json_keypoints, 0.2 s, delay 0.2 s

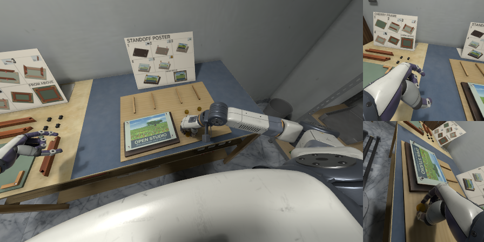R 396 -127 24, 0 1 -100, 55 83 1, 11, tips 15 28 124, 15 64 126, 6 44 73, -10 40 65, -22 39 59. L 428 401 150, 28 -58 -77, -90 -44 0, 38, tips 11 -9 124, 21 -88 125, 5 -36 72, -9 -34 63, -20 -35 59. Base. Head -15 56. Camera 119 -18 584, 54 -14 -83, -26 -97 0
{"right": {"points": [396.1, -127.4, 144.1, 387.7, -139.7, 24.0, 404.9, -113.8, 24.1], "thumb": [15.3, 27.8, 124.2], "index": [15.3, 64.0, 125.7], "middle": [6.2, 43.7, 73.5], "ring": [-9.8, 40.0, 65.4], "little": [-21.5, 39.2, 59.0]}, "left": {"points": [393.7, 470.4, 241.7, 401.9, 388.5, 149.8, 453.6, 413.9, 149.9], "thumb": [11.2, -9.3, 124.0], "index": [21.3, -88.0, 125.0], "middle": [5.3, -35.8, 72.0], "ring": [-9.0, -34.4, 63.0], "little": [-20.3, -35.1, 58.7]}, "base": [0.0, 0.0, 0.000], "head": [-0.262, 0.979]}

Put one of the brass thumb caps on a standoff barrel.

{"right": {"points": [395.8, -128.4, 149.0, 390.3, -136.3, 28.9, 401.4, -119.7, 29.0], "thumb": [15.5, 39.9, 121.9], "index": [17.2, 51.9, 121.7], "middle": [6.2, 43.7, 69.1], "ring": [-9.8, 39.9, 61.1], "little": [-20.0, 39.2, 54.7]}, "left": {"points": [393.7, 470.2, 241.9, 402.0, 388.4, 150.0, 453.4, 413.6, 150.0], "thumb": [11.4, -9.3, 123.5], "index": [21.7, -87.5, 125.4], "middle": [5.4, -35.6, 72.4], "ring": [-9.1, -33.9, 63.8], "little": [-19.7, -35.2, 58.6]}, "base": [0.0, 0.1, 0.000]}
